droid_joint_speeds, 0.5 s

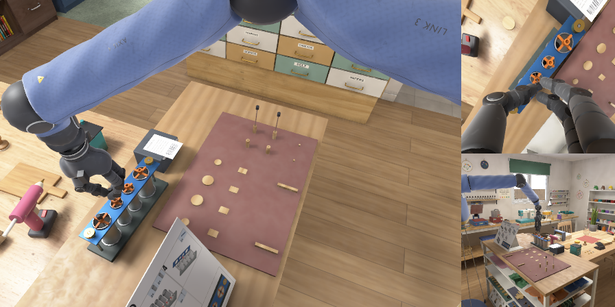R joints 97 -3 -126 63 -66 21 -74, 900 76 192, -2 -11 -99, -63 -77 10, 0, tips 0 -13 176, 15 13 179, -15 7 176. Torso joints 942. Base. Camera 366 212 909, 41 -49 -77, -75 -66 2

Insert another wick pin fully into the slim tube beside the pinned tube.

[-0.08, -0.02, -0.03, -0.06, 0.04, -0.03, -0.01, 1.00, 0.000, 0.000, 0.000, 0.000, 0.000, 0.000, 0.000, 0.000, 0.000, 0.000, 0.000, 0.000, 0.000]
